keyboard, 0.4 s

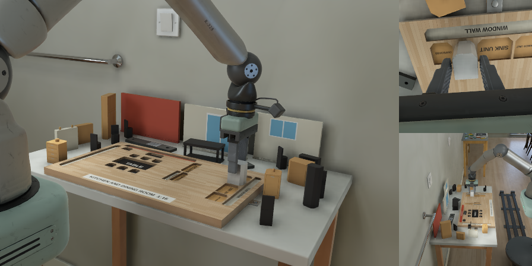R 103 299 864, 0 100 0, -49 0 -87, 40. Base. Camera 360, 1 25 97, 100 -5 0

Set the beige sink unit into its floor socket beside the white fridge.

> d22 r58 w9 e1
